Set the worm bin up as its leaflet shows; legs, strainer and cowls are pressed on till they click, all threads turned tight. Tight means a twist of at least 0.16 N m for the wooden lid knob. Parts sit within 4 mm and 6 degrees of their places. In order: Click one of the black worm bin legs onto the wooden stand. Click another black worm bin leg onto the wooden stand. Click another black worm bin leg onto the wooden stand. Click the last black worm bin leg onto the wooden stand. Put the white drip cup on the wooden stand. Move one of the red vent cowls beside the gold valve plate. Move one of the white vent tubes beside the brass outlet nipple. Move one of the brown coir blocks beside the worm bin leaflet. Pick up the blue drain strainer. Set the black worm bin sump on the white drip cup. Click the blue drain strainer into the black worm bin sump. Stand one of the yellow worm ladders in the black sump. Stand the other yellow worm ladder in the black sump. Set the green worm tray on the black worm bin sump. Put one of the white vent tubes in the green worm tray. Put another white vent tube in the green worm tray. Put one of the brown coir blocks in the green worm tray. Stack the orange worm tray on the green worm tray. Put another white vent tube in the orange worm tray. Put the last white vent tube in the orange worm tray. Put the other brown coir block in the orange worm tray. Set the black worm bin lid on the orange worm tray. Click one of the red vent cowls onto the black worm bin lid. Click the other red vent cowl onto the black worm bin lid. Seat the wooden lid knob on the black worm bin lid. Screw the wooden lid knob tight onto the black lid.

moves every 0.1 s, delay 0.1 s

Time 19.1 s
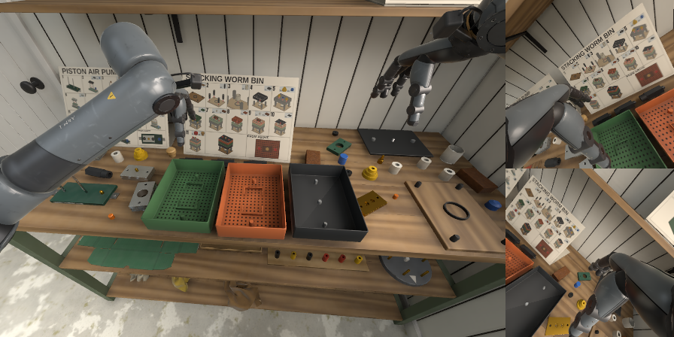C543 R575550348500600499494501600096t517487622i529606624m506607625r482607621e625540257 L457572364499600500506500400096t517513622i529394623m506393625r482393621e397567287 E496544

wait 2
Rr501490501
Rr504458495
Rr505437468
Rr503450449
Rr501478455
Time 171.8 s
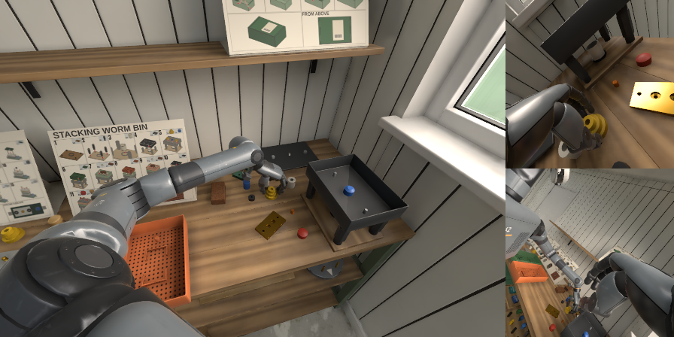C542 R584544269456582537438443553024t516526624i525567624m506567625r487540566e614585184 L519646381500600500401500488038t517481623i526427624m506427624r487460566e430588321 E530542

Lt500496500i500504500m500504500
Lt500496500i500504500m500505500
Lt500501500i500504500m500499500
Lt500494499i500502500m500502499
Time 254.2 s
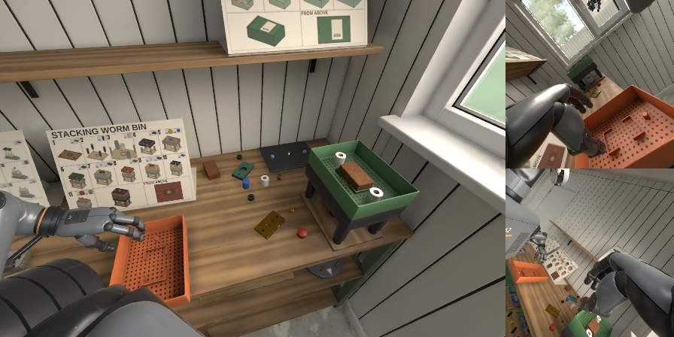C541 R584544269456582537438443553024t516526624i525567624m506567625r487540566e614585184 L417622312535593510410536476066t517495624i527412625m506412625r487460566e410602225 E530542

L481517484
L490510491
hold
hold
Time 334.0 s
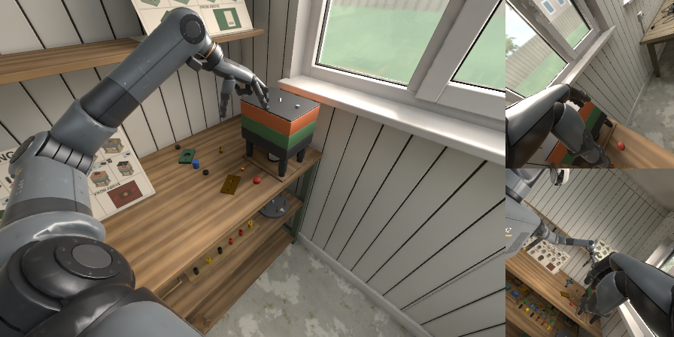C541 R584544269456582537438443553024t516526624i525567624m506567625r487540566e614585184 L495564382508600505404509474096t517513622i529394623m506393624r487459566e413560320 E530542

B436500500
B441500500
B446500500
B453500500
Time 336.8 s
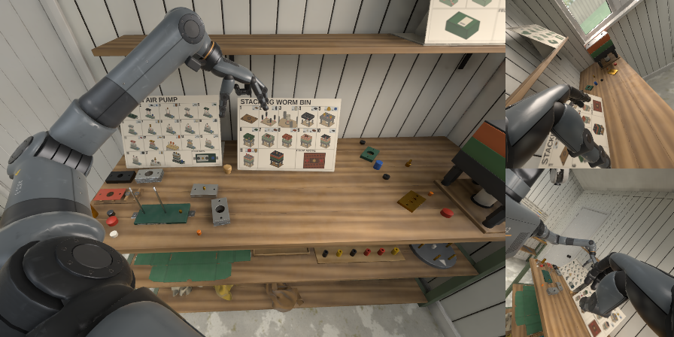C542 R584543269456582537437443553024t516526624i525567624m506567625r487540566e615585184 L495564382508600505404509474096t517513622i529394623m506393624r487459566e413560319 E530542

B500500514
R501500499 L502500499
hold
hold
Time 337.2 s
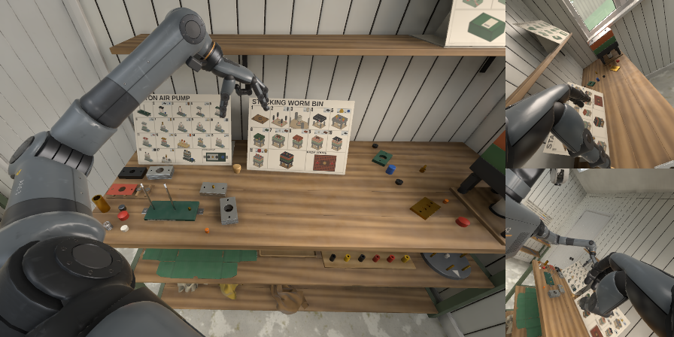C542 R584543269456582537438443553024t516526624i525567624m506567625r487540566e614585184 L495564382508600505404509474096t517513622i529393623m506393624r487459566e413560320 E530542

hold
R500500500
hold
hold
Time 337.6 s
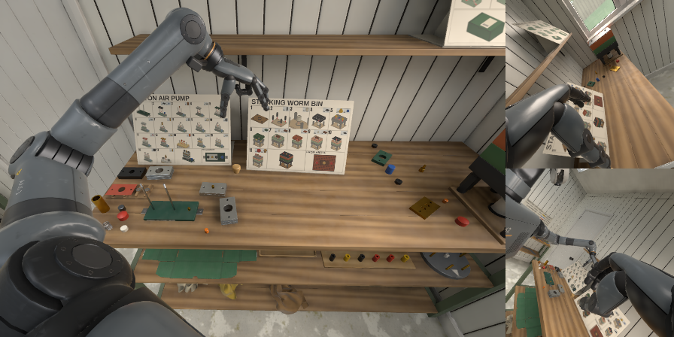C542 R584544269456582537438443553024t516526624i525567624m506567625r487540566e614585184 L495564382508600505404509474096t517513622i529393623m506393624r487459566e413560320 E530542

L500499500
hold
hold
hold
L486501503499502500500t500487502i499505501m500506500
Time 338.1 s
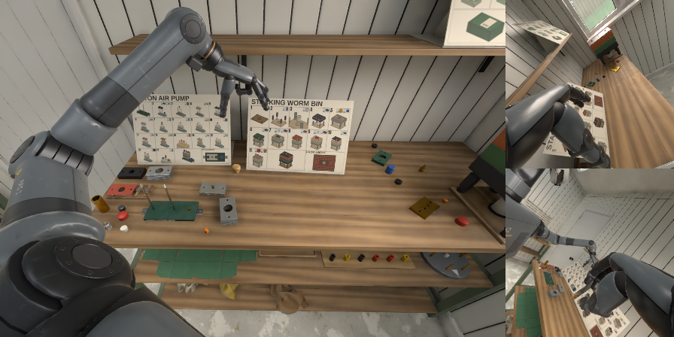C542 R584544269456582537438443553024t516526624i525567624m506567625r487540566e614585184 L495564382508600505404509474096t517513622i529393623m506393624r487459566e413560320 E530542

L471504506498504501500t500482502i499511501m500511500
L455508507496505501500t500483501i499512501m500512500
L444511506496505500500t500487500i499512500m500512500
L441514502496505500500i499512500m500512500
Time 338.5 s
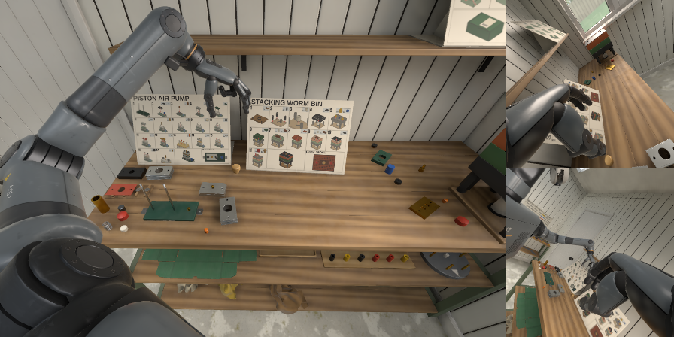C542 R584544269456582537438443553024t516526624i525567624m506567625r487540566e614585184 L478567384508600500402508480070t517493623i528408625m506407624r487459566e408560315 E530542

L441518498497504501500t500493500i499512500m500512500
L442521494498503501500t500493500i500499500m500500501
L443523490498503501500t500490500i500499500m500499500r500500499
L446524487t500499500i500504500m500505500r500500501
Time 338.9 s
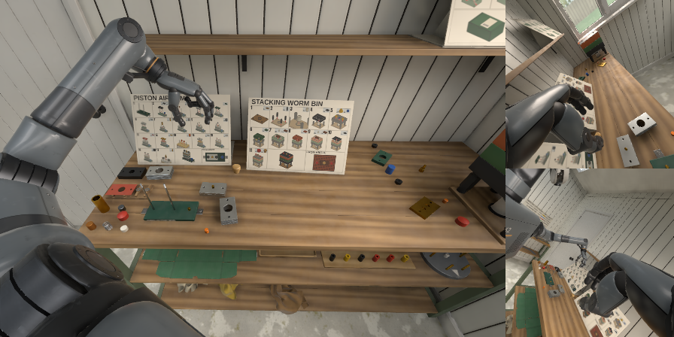C542 R584544269456582537438443553024t516526624i525567624m506567625r487540566e614585184 L453575382507600497401507485054t517484623i527414625m506413625r487459566e400564306 E530542

L446527485499502501500t500499500i500505500m500505499r500501500
L447528483t500504500i500501500m500501500r500500501
L448529481500501502500t500502500i500501500m500501500
L451529479t500502500i500502500m500502500
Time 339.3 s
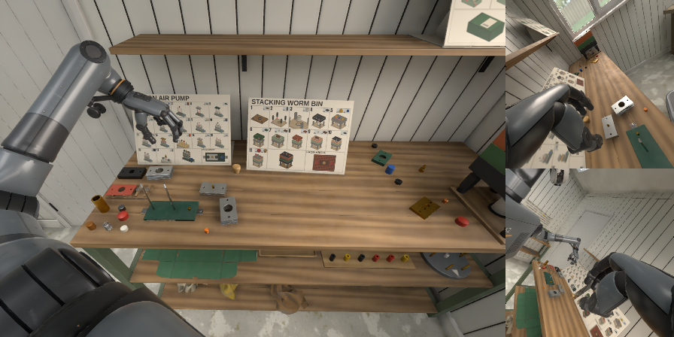C542 R584544269456582537438443553024t516526624i525567624m506567625r487540566e614585184 L430587375507600496401506487051t517485623i527418625m506417625r487460567e394573295 E530542

L452530478500500502500t500501500e488509471
L452531477501500502500e486502468
L453532477501501503500
L454533476501501503500
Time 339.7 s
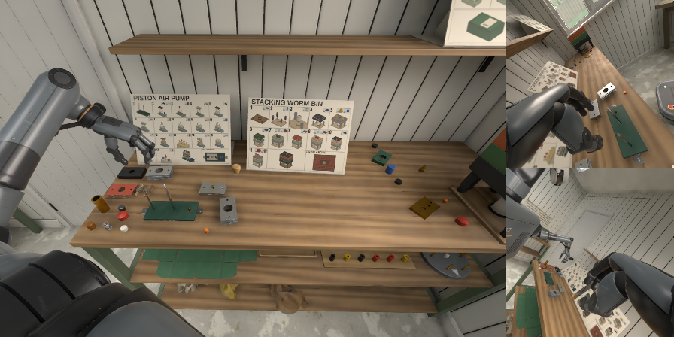C541 R584543269456582537438443553024t516526624i525567624m506567625r487540566e614585184 L410600365504600498401504488050t517486623i527420625m506420624r487460567e389576283 E530542

L457535476501500503500e493504473
L463540479501500503500e493499475
L470546482e497504481
L483549489e502511490
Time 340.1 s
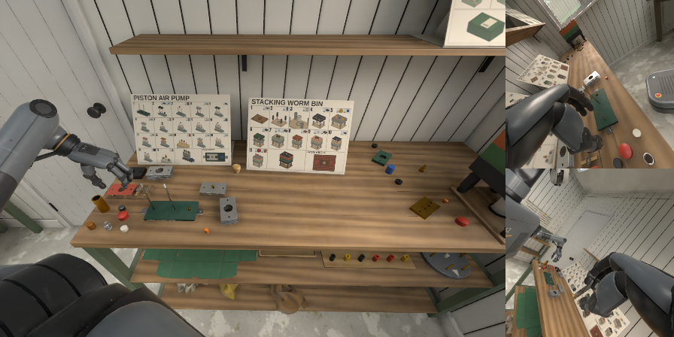C541 R584543269456582537438443553024t516526624i525567624m506567625r487540566e614585184 L393617357501600500401501488050t517486623i527420625m506420624r487460567e387578273 E530542

L493548496500500501500
L499538500
L500528500
L500514499
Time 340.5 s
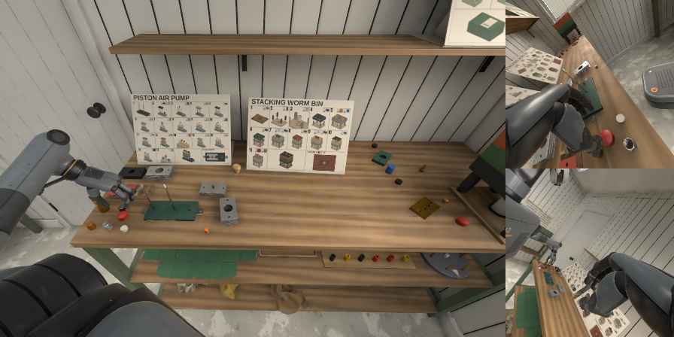C542 R584543269456582537438443553024t516526624i525567624m506567625r487540566e614585184 L391634355501600500401500488050t517486623i527420625m506420624r487460567e389584272 E530542

L500504499
hold
hold
L495513501t500498500i500503500m500503500
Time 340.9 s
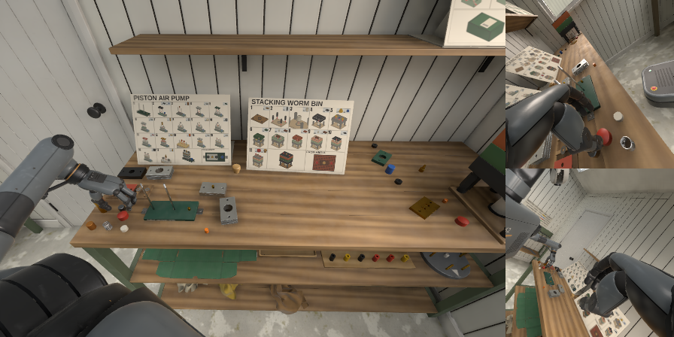C541 R584543269456582537438443553024t516526624i525567624m506567625r487540566e614585184 L391635355500600500401500488050t517486623i527420625m506420624r487460567e389584272 E530542

L491525502t500495500i500505500m500505500
L492526502i500505500m500505500
L495521501t500496500i499505500m500505500
L498514500t500496500i499505500m500505500
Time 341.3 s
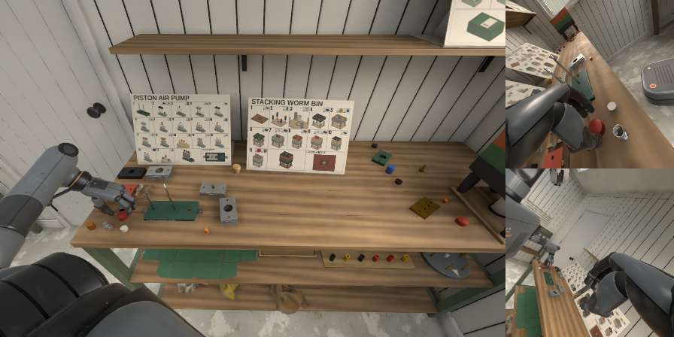C542 R584543269456582537438443553024t516526624i525567624m506567625r487540566e615585184 L388645356501600499401500488039t517481623i526426625m506425624r487460567e392587275 E530542

L500507499i499505500m500505500
Lt500496500i499506500m500505500
L500501500t500496500i499506500m500505500
Lt500496500i499506500m500505500
